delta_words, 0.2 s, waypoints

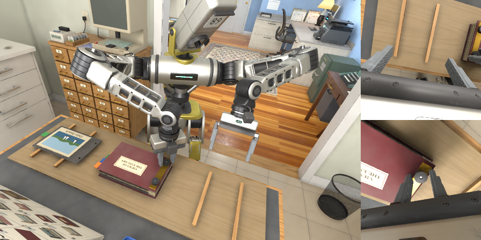R -1 556 499, -1 100 0, 92 1 39, 35. L 203 458 469, -15 90 -40, -93 0 36, 110. Base. Camera 626, 5 59 80, 100 -9 0

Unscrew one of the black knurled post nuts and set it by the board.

R right 0 cw 29 L right 0 B500500500
